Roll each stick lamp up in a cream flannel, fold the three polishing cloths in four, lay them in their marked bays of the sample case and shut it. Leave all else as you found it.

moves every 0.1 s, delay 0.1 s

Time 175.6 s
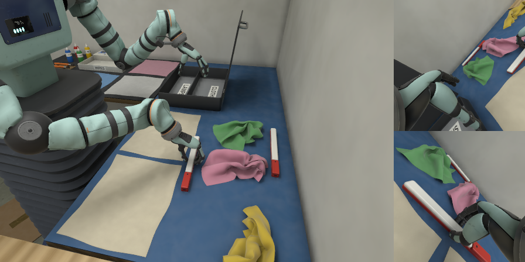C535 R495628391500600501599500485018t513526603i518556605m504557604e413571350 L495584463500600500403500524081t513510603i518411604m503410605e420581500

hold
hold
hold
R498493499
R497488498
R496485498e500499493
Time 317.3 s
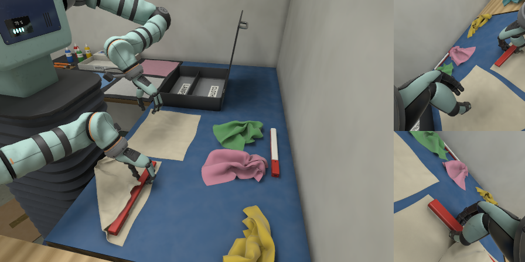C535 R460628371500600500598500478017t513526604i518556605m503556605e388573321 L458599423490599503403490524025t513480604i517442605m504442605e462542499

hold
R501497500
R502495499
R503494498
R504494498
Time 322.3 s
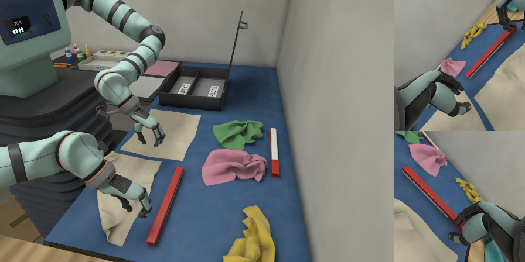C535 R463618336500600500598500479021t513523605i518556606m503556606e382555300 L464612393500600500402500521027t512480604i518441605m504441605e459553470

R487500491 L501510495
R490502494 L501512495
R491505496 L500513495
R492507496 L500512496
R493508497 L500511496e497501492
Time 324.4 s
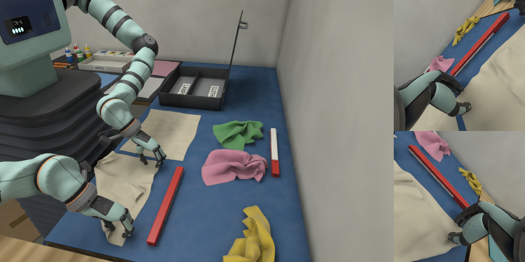C535 R454628331500600500598500479023t513522605i518557606m503557606e372556299 L464628387502600500402502521027t512480604i518441605m504441605e453559462

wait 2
R499499501 L499499501
hold
R499499501 L499500501
R499499501
hold
R499499501
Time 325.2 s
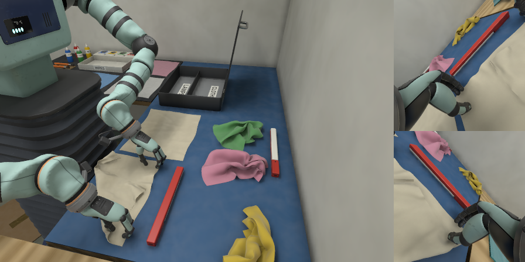C535 R454629331500600499598500479023t513522605i518557606m503557606e372556299 L464629387502600499402503521027t512480604i518441605m504441605e453559462

R499500501 L500499501
L500500501
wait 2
R500500501t500501500i500499500m500499500 Lt500498500m500501500
Ri500498499m500498499 L499500501t501492498i500504499m500503499
Lt501486497i500508499m500505499
Lt502484496i500509498m500505498
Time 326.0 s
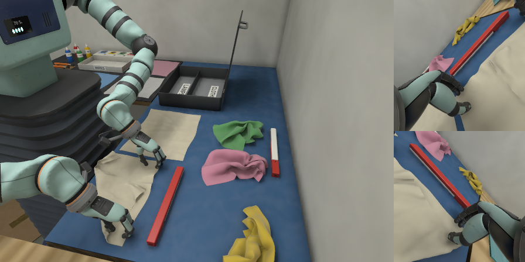C535 R454629331500600499598500479021t512522604i518556605m503556605e372557300 L463629388502600499402502521023t513478604i517443604m504442605e453559462

Rt501503500i500499500 Lt502484495i500510497m500505498
Rt501510498i500495499m500497499 Lt501491497i500507498m500505499
R499501501t502516496i500491498m500495499 L500500501t499513504i500494502m500497502
R499498501t502518494i500490497m500494498 L499499501t498516505i500491503
R500498501 L499498501
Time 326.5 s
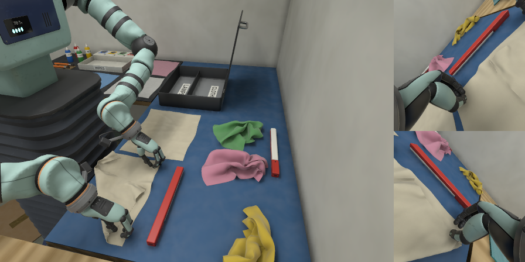C535 R453629331500600500598500479007t513531603i518549604m503552604e372557300 L464630387503600499402503521006t514468602i518450603m504448603e453560462

Rt501508497i500495499m500496499 Lt499508502i500494502m500496502
R500498501t500504499 Lt499507501m500497501
Rt500504499 Lt499507502i500496501
Rt499488504i500506502m500504502 Lt499505502i500498501m500499501
Rt499495504i500501502m500499502 Lt500497501i500504500m500504500
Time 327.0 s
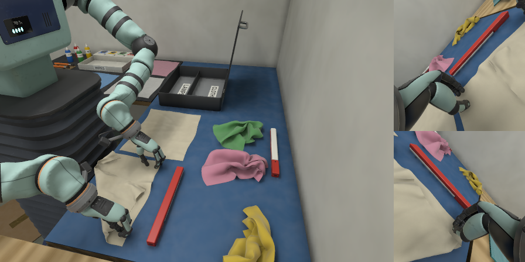C535 R454629331500600500598500479000t514538601i518546603m503548603e372557300 L464629387503600499402503521019t513476604i517445605m504443605e453560462

Rm500499502 Lt500496500m500505500
Ri500497501m500497501 Lt500494500i500507500m500506500
Rt500504500i500495500m500496500 Lt500494500i500506500m500506500
R500499501t500505500i500495500m500495500 Lt500494500i500506500m500506500
R500500501t500505500i500494499m500495500 Lt500498499i500507499m500506499
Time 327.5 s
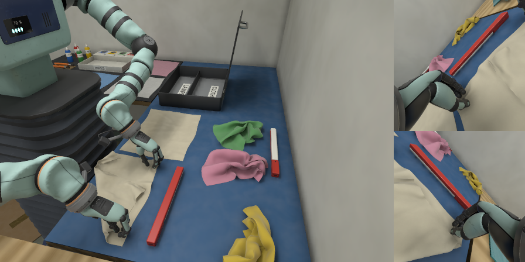C535 R454629331500600499598500479000t513534604i518546606m503546605e372557300 L463629387502600499402502521010t513473605i517451606m504450606e453559462

R500501501t500505500i500494499m500495500 Li500507500m500506500
R499502501t500505499i500494498m500495500 L501500501i500506499m500505500
Ri499498499m500499499 L501500501i500505499m500505500
R499501501t501512496i499493497m501497498 Li500505499m500506500
Rt503520492i498488495m501494497 L500501501t501493498i500502499m500502499
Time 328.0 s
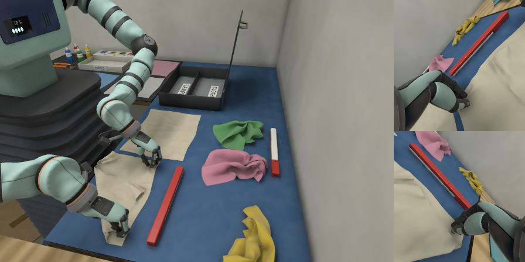C535 R454629331500600499598500479000t512536605i518542605m503541605e372557300 L464629387502600499402502521002t513474605i518459605m504458606e453559462

Rt503524489i498485493m501493496 Lt501484495i499507497m500503497
Lt502476491i498512494m501506495
L500500502t503476491
Lm500504498
L500500501t503478491
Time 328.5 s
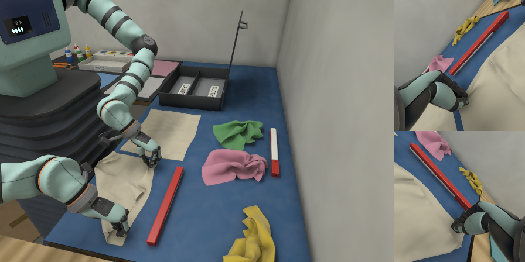C535 R454630331500600500598500479000t511541604i518540605m504540604e373557300 L464629388502600499402502521000t512470604i519461605m505462603e453560462

Li497513494m499505498
Lt503478491
Rt504519491 Li497514493
Lm502505498
Lt504479491m502506498
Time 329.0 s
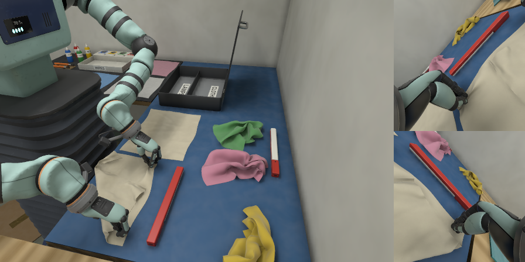C535 R454629331500600500598500479000t512542604i518540605m504540604e372557300 L464629387502600499402503521000t511467604i518461605m502462604e453560462

Li498514493
hold
hold
Lm498506496
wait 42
R499497501500498500500 L499499501
R498494501500495500500 L499498501
R499492501500493500500 L500496501
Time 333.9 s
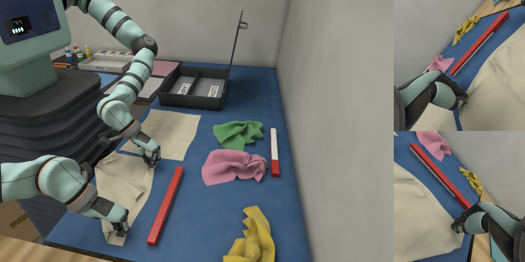C535 R454629331500600500598500480000t512542604i518540605m504541605e372556300 L464629387502600499402503521000t512467604i518461605m506462605e453559462

R499493501500492500500i498488494 L500494501
R500495501500491500500t503512494i498492496m500497498 L500493501
R500497501500490500500t502501499i499499499m500500499 L499493501
R499498502500489500500t502488501i500511502m500508501 L499494501
R499499501500488500500t502493501i501504500m500503500 L500495501
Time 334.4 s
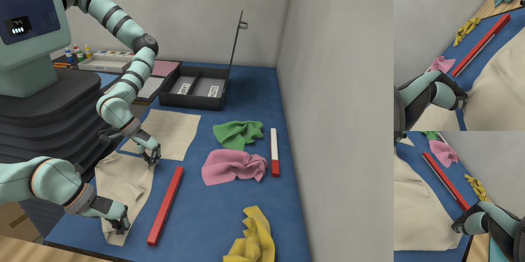C535 R454627331500600500600500496000t511541603i517541605m504542605e374551296 L464627387503600499402503521000t512467604i518461605m506462605e453559463

R500499501500487501500t502488501i500507500m500507500 L500496501
R500499502500486501500t500495500i500501499m500502500 L499496501
R500499503501485500500t500492500i500507500m500507500
R499499502501485500500t500497500i500503500m500503500
R499499501500485500500t500492500i500507500m500507500
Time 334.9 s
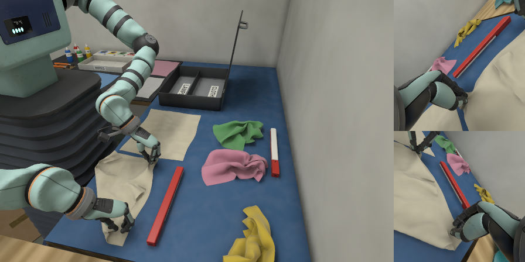C535 R454628331500600500598500522006t513530604i518549605m504549605e378545294 L464625387503600499402503521000t512467604i518461605m506462605e454559463

R500499502500484500500t500497500i500503500m500503500
R500499502500485500500t500493500i500506500m500506500
R500499502500486500500t500497500i500503500m500503500
R500499503500486501500t500494500i500505500m500506500
R499499502500487501500t500497500i500503500m500503500
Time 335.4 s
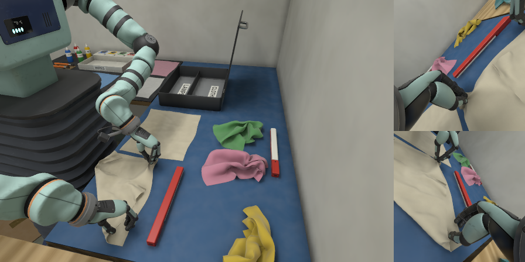C535 R454628332500600500587500549021t512523604i518556605m504556605e388535292 L464625387503600499402503521000t512467604i518461605m506462605e454559463

R499499502500488500500t500495500i500505500m500505500
R499499502500489500500i500503500m500502500
R500499501500491501500t500495500i500504500m500505500
R499498501500493501500i500503500
hold
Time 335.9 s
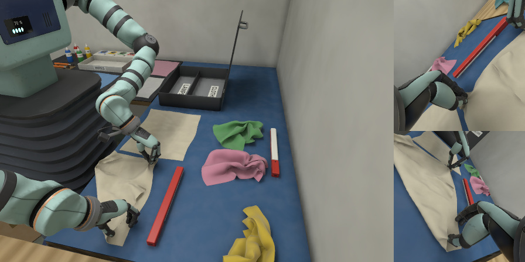C535 R454629332500600500574500567032t512517604i518562605m504562605e405523297 L464625387503600499402503521000t512467604i518461605m506462605e454559463

hold
hold
hold
hold
hold
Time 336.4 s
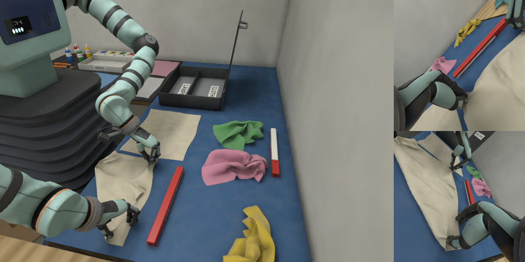C535 R454628332500600500572500569037t512515604i518564605m504565605e407521298 L464625387503600499402503521000t512467604i518461605m506462605e454559463

hold
R499499501
R499500501
R499500501
hold
R499500501
hold
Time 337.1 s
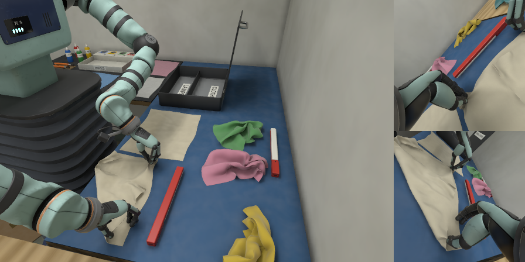C535 R454629332500600500572500569037t512515604i518564605m504565605e408521298 L464625387503600499402503521000t512467604i518461605m506462605e454559463

hold
R500499501
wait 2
Rt500501500
R499500501t501504500i500498500
Rt501510499i500495500m500497500
R499500501t501516497i499491499m500495499
R499501501i499490498
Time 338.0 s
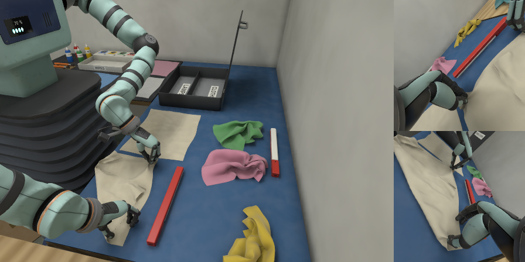C535 R454629332500600500572500569034t513517604i518563605m504564605e408522298 L464625387503600499402503521000t512467604i518461605m506462605e454559463

Rt500494501i500500501m500500501
Rt499490502i500500501m500500501
hold
Rt500498501i500499500
Rt500502500i500498500
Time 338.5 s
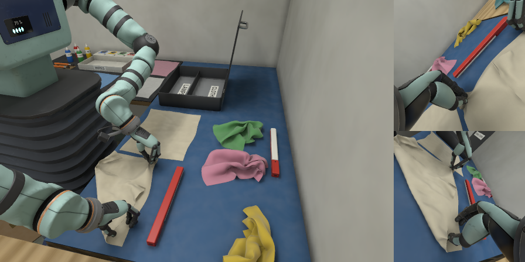C535 R454629332500600500572500569029t513519604i517561606m504561605e408522298 L464625387503600499402503521000t512467604i518461605m506462605e454559463

Rt501507499i500495499m500498499 L500499501
R499501501t501511498i500492498m500496499
Rt501510498i500492498
Rt501513496i500488497m500495499
Rt501511496i500488497m500496499
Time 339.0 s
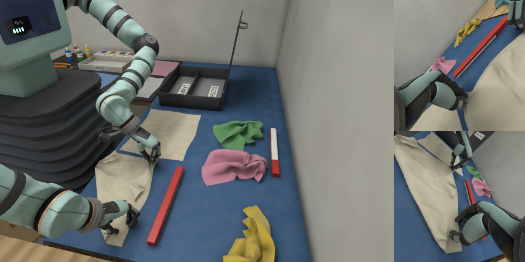C535 R455629332500600500572500569018t513528603i518558605m504558604e408522298 L464625388502600499402503521000t512467604i518461605m506462605e454559463

Rt501512496i499487497m500495499
Rt500507498m500496499
Rt498486505i500508503m500501502
R499499502t499486505i501507503m500503502
R499500501t499488504i501508503m500502502
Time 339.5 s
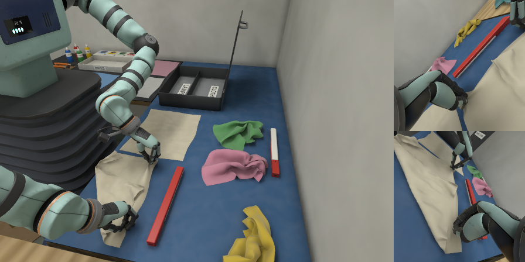C535 R454630332500600500572500569000t514537601i517547603m504553603e408522298 L464625387503600499402503521000t512467604i518461605m506462605e454559463

R499501501t500495502
R499501501t500498501i500504501
Rt500503500i500500501m500499500
Rt501507498i500497499m500498499
hold
R499501501t501512496i500494498m500496499
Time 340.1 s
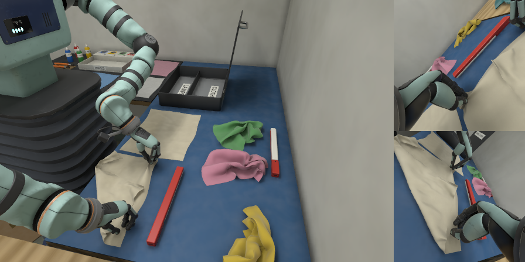C535 R454630332500600500572500569006t513532603i517549604m504553604e408522298 L464625387503600499402503521000t512467604i518461605m506462605e454559463

Rt501510496i500494498m500496499
Rt501511495i499491497m500495498
Rt501509496i499491497
Rm500497499
R498501500t499488505i501505502m500504503
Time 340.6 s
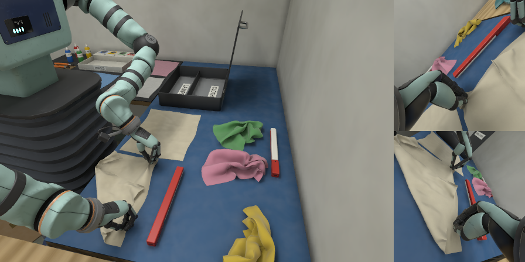C535 R454630332500600500572500569000t513541600i517548604m504548602e408522298 L464625388503600499402503521000t512467604i518461605m506462605e454559463

R499499501500500500500t500490504i501503501
Rt501499501i500497499m500501501
Rt502513495i500491497m500496499
Rt502518492i499489496m500495498
Rt501514493
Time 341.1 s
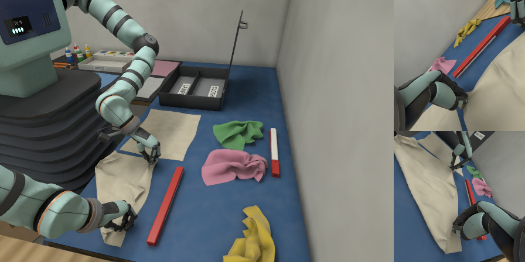C535 R454630332500600500572500569000t513539602i518546604m504548604e408522298 L464625387503600499402503521000t512467604i518461605m506462605e454559463

Rt502511495
Rt503511495i500491496m500498499
R500500501t503511495i500490496
R499498501t501495503i501500501m500499502
Rt500496503
Ri500499501m500498502
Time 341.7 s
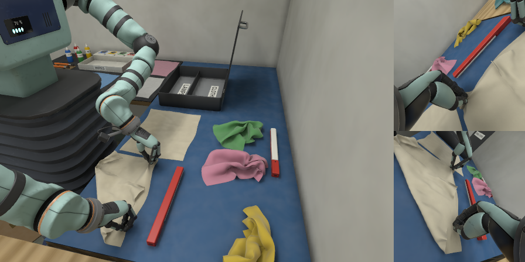C535 R454630332500600500572500569000t512540602i518546604m503546603e408522298 L464625387503600499402503521000t512467604i518461605m506462605e454559463

Rt500501502i500497501m500496501
Rt500503500m500496500
R499500501t501504500i500495500m500495500
Ri500493498m500494499
R498501500m500499499
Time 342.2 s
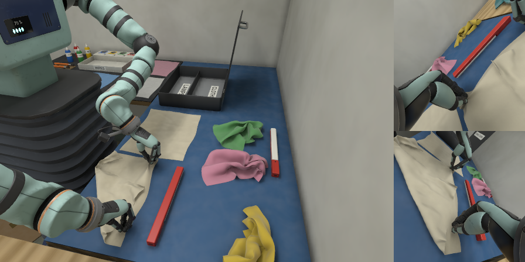C535 R455629332500600500572500569000t512537605i518545606m503543606e408522298 L464625388503600499402503521000t512467604i518461605m506462605e454559463

Rt501512497i499493498m501496498
Rt502520492i498489495m501494496
Rt504526488i497484493m501491496
hold
hold
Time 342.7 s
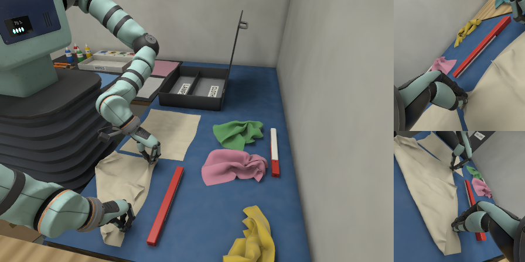C535 R454629332500600501572499569000t512541604i519543606m504542605e408522298 L464625387503600499402503521000t512467604i518461605m506462605e454559463

Rt504521490
R498501500
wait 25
R499497501
R498496500
R498495500
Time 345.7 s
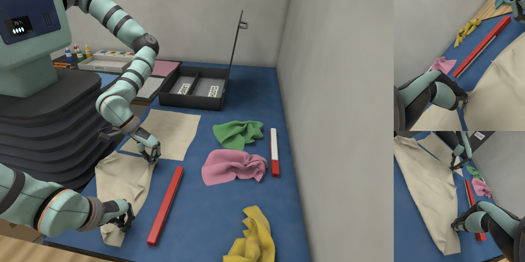C535 R454629332500600500572500569000t512542604i519541605m504542606e408522298 L464625387502600499402503521000t512467604i518461605m506462605e454559463

R499494501t504521490
R499495502t503514494i498490496m500495497
Rt502504498i498495498m500497498
R499499502t501490501i499504500m500505500
Rt500496500i499502501m500501500
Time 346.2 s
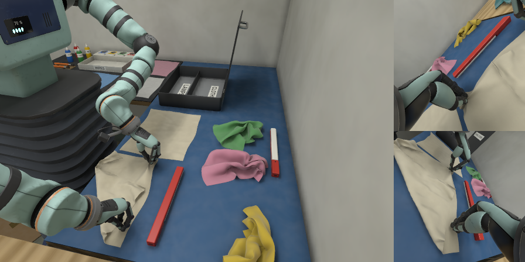C535 R454627332500600500572500569000t512540604i519541605m503542605e407520297 L464625387503600499402503521000t512467604i518461605m506462605e454559463

R498499501501500499500t501492500i500506500m500505500
R498499501t501497500i500503500m500501500
R498499501t501492500i500507500m500506500
R498500501500500499500t500497500i500503500m500502500
Rt501493500i499507500m500507500
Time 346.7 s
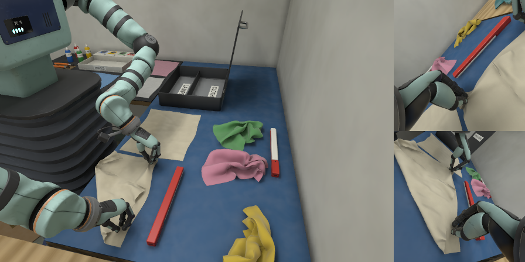C535 R454628332501600501572498569003t512532604i519547605m503547605e406521297 L464625387503600499402503521000t512467604i518461605m506462605e454559463

R498499501t501498500i499502500m500502500
R498499501501500499500t501493500i499507500m500507500
Rt500498500i500502500m500502500
R499499501t500493500i500507500m500507500
R499499501t500498500i500502500m500502500
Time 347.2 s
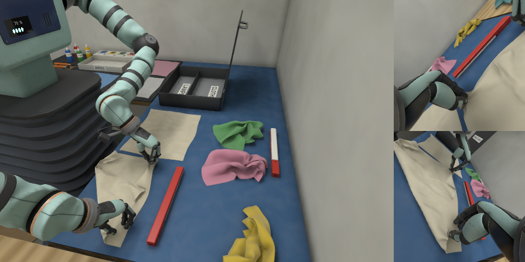C535 R453628332502600502572497569015t513526604i518553605m503553605e405522296 L464625387503600499402503521000t512467604i518461605m506462605e454559463

R499499501t500493500i500507500m500507500
R498499501t500491500i500508500m500508500
R498499501500500499500i500508500
hold
hold
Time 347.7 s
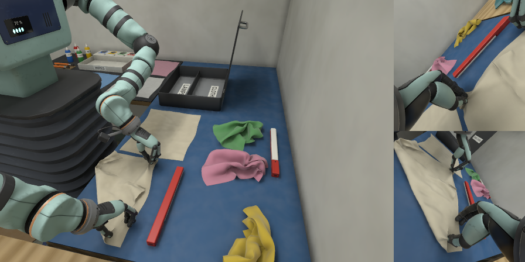C535 R453629332503600502572496569034t512516604i518563606m503563605e404523296 L464625387502600499402503521000t512467604i518461605m506462605e454559463

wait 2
R500499502
R500500502
R499500501
R499500501
hold
R499501501
hold
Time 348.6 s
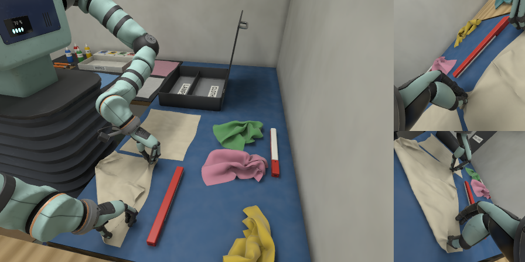C535 R453629332503600502572496569037t512515604i518564605m503564605e404523296 L464625387503600499402503521000t512467604i518461605m506462605e454559463

hold
Rt501500501
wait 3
R499501501
R499500501t501500500
hold
hold
Rt501502500i500498500m500499500
R499501501
Rt500503500
Rt501509498i500495499m500497499
R499500501t501515497i500491498m500495499
Rt502522494i499487497m500493498
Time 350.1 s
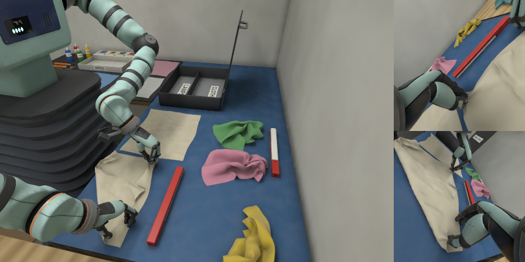C535 R453629332503600502572497569032t513517604i518560605m503562605e405523296 L464625387503600499402503521000t512467604i518461605m506462605e454559463

Rt502519495i499489497m500493498
Rt499492502i500505502m500501501
R499500501t499489504i501506502m500502501
R499501501t498486504i501508502m500502502
R499501501t499495502i500502501
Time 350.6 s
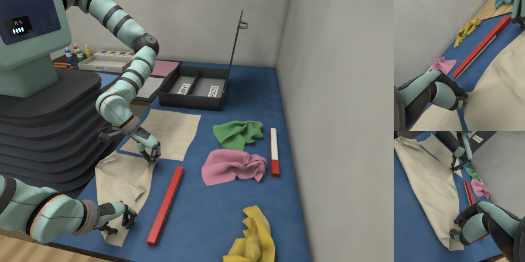C535 R453630332503600503572496569015t513528603i518555604m503557604e404524296 L464625387503600499402503521000t512467604i518461605m506462605e454559463

R499502501t500500501i500498500m500499500
Rt500503500i500495499m500499500
R499501500t500502500i500496499
Rt501505499i500495499m500498500
R499500501t501506498i500496499m500497499
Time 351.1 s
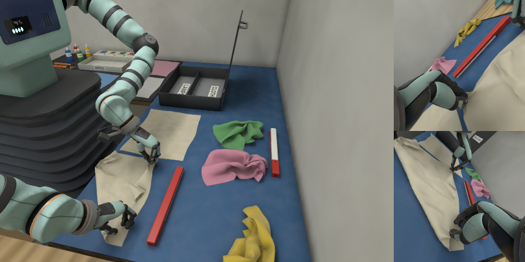C535 R453630332503600503572496569013t513529603i518552604m503557605e405524296 L464625387503600499402503521000t512467604i518461605m506462605e454559463

Rt501511496i500493498m500495498
Rt501512496i499493498m500494499
R499500501t501511496i499493498m500494499
Ri499494498
Rm500495499
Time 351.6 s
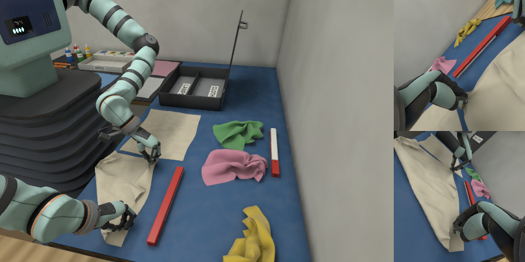C535 R453630332503600503572496569000t514539600i517547603m503552604e404524296 L464625388502600499402503521000t512467604i518461605m506462605e454559463

R499501500t501504499i500495499m500497500
Rt499489504i501504502m500500502
Rt500494503i501503501m500502501
Rt501504499i500497499m500498500
R499501500t502514495i500492497m500496499
Rt502514494i500491497
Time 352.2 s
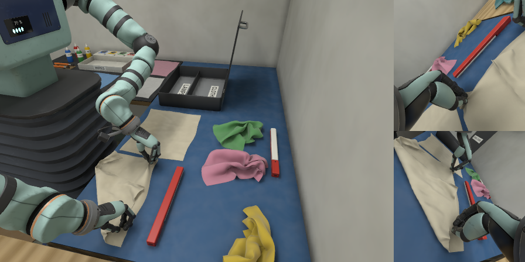C535 R453630332503600503572496569001t513536602i517547604m503550604e404524297 L464625388503600499402503521000t512467604i518461605m506462605e454559463

Rm501495499
Rt502511495i499492497
Ri499491497m500497499
R498500501m500497499
R499498501500500500500t500494504i500500502m500499502
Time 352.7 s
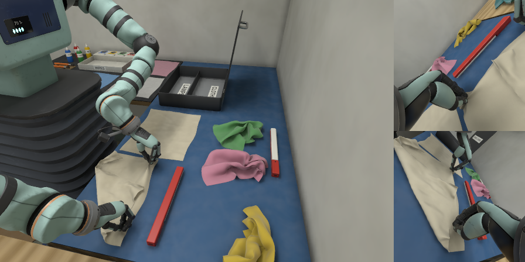C535 R453630332503600503572496569000t512541601i518546604m504547603e404524297 L464625387503600499402503521000t512467604i518461605m506462605e454559463

Rt500495504i500499501m500499502
Ri500497501m500498502
Rt501502501i500496500m500496501
Rt501503500i500495499m500495500
Rt501504500i499494499m500494500
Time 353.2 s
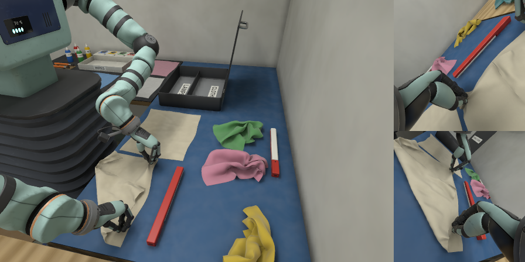C535 R453629332503600503572495569000t512537604i518545606m504545606e404524296 L464625387503600499402503521000t512467604i518461605m506462605e454559463

Rt501505499i499496499m500498499
Rt502511496i499492497m500496498
Rt503521492i498485494m501492496
Rt504525489i498482492m501490495
Rt504523490
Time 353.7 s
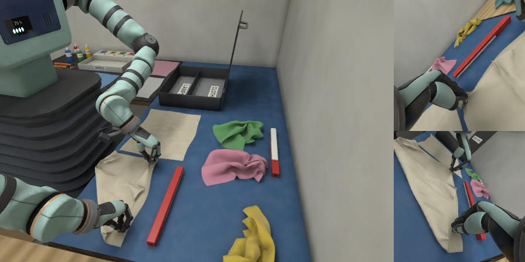C535 R453629332503600503572495569000t511539605i519543606m504541605e404524296 L464625387503600499402503521000t512467604i518461605m506462605e454559463

R500500501
R499501502
hold
hold
R499497501500502500500
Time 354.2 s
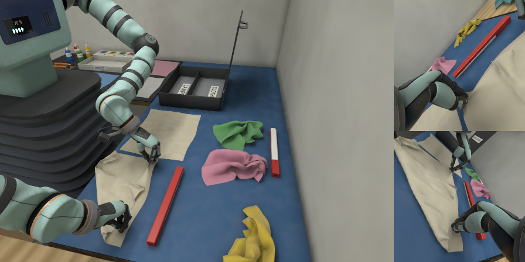C535 R454629332504600503573495569000t512540604i518542605m506540605e404524296 L464625387503600499402503521000t512467604i518461605m506462605e454559463

R499495502500505501500
R500494503500506501500
R500494502499507500500
R499495501499508500500t502515494i499489495m498496498
R498497501500509500500t501505498i499495498m498499499
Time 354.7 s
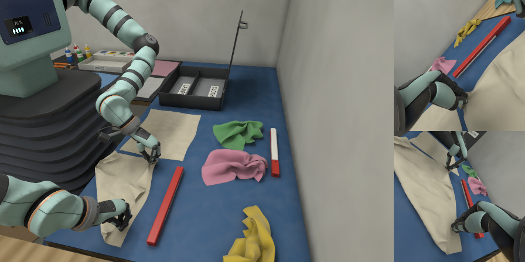C535 R454628332503600502578497562000t512540604i518542605m506540605e397527293 L464625387502600499402503521000t512467604i518461605m506462605e454559463

R499499502500511500500t500491500i500505500m499506500
R499499500500512500500t500496501i498504501m500502501
R499498500500513499500t501491501i499504500m500507501
R499499500500514499500t500494501i499501500m499504501
R499499500500515500500t500489500i500506499m499509500
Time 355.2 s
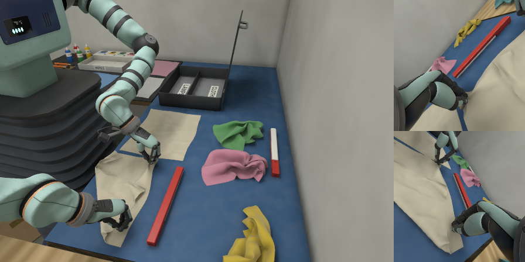C535 R453627332502600502590497544000t513538604i519546606m504542605e381540292 L464625387502600499402503521000t512467604i518461605m506462605e454559463

R499499500499516500500t500498500i499500500m500501500
R499499501499516499500t500494500i500505500m500506500
R499499501499515499500t500498500i500502500m500502500
R499499501500515500500t500493500i500506500m500507500
R499500500500515500500t500498500i500501500m500501500
